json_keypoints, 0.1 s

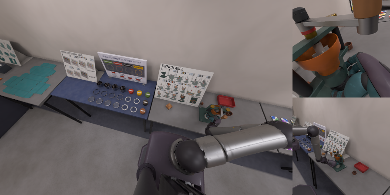R 476 -316 872, 79 18 -58, 23 -97 1, 33, tips 14 14 124, 15 79 125, 6 45 63, -10 43 56, -22 42 51. Base. Camera 8 169 1717, 50 14 -85, 26 -97 0
{"arm": {"points": [380.8, -337.1, 941.4, 470.1, -289.9, 871.4, 482.0, -341.2, 871.9], "thumb": [14.0, 14.0, 124.1], "index": [14.6, 78.5, 125.3], "middle": [6.1, 45.0, 62.5], "ring": [-10.3, 42.5, 56.0], "little": [-21.9, 41.9, 50.8]}, "base": [0.0, 0.0, 0.000]}

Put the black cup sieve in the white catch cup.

{"arm": {"points": [387.1, -336.7, 943.6, 473.7, -297.2, 868.2, 482.2, -333.5, 868.1], "thumb": [14.7, 23.2, 123.3], "index": [16.1, 69.7, 124.6], "middle": [6.0, 45.0, 62.4], "ring": [-10.4, 42.8, 55.9], "little": [-21.4, 41.5, 51.3]}, "base": [0.0, 0.2, 0.000]}
